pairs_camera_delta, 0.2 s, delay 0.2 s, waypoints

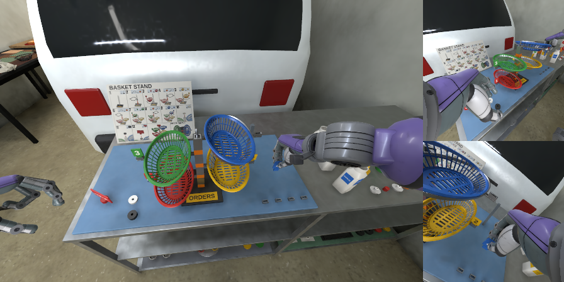R 212 67 496, -2 69 72, -11 -72 68, 0, tips 15 39 124, 24 52 125, 7 52 125, -10 43 56. L -353 152 334, 49 71 51, -24 67 -70, 40, tips 15 -19 125, 24 -75 126, 6 -75 126, -10 -41 66. Base. Head -6 44. Camera 1387, 0 -72 -69

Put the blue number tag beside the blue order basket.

R: position x=-24 y=-79 z=-43 rotation rx=+1.1 ry=+0.5 rz=-0.8 thumb thumb_x=+2 thumb_y=+19 thumb_z=-8 index index_x=-3 index_y=-9 index_z=-4 middle middle_x=-2 middle_y=-11 middle_z=-6 ring ring_x=+0 ring_y=+0 ring_z=+0 | L: position x=+0 y=-1 z=+0 rotation rx=-0.4 ry=-0.1 rz=+0.2 grip=+1 thumb thumb_x=+0 thumb_y=+1 thumb_z=+0 index index_x=+0 index_y=-1 index_z=+0 middle middle_x=+1 middle_y=+0 middle_z=+0 ring ring_x=+0 ring_y=+0 ring_z=-1 | base forward=+0 left=+0 turn_left=+0.0 | head pan=-0.2 tilt=+0.0
